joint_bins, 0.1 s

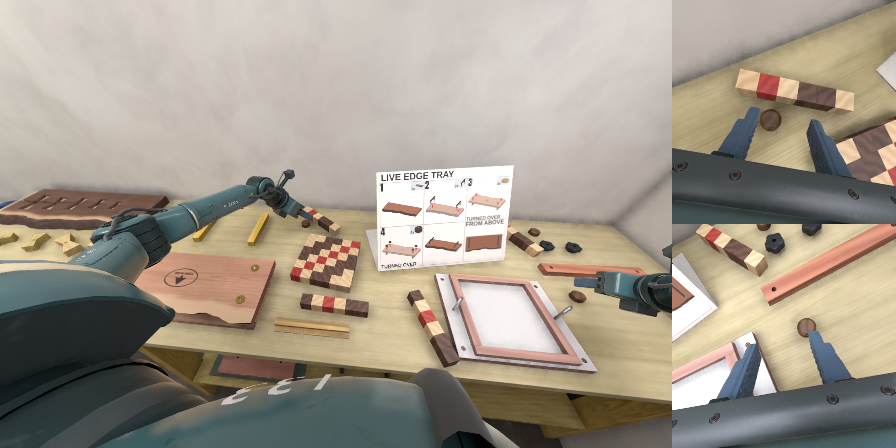R joints 31 31 -1 74 -146 68 -10, 625 -434 108, 63 2 -77, 3 -100 0, 55. L joints 53 50 -59 64 -100 43 -19, 642 375 81, 58 -23 -78, -38 -92 -1, 55. Torso joints 481. Base. Camera 108 32 576, 70 28 -66, 38 -93 0

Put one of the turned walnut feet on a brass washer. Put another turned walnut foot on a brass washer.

133 128 119 111 124 110 138 127 127 123 129 119 132 124 121 127 128 128 128 128
